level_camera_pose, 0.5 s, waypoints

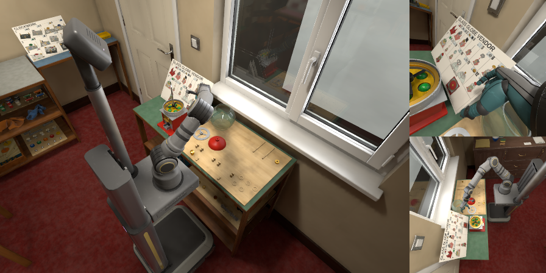R -47 908 1127, -33 94 9, 27 0 96, 42, tips 13 1 105, 13 74 106, 5 36 62. Base. Camera 1920, 0 74 68, 100 0 0
R488727532467594509527500596042t500500500i500500500m500500500 B500500500

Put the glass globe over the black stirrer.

R524731533472595513543500590030t500504500m500500501
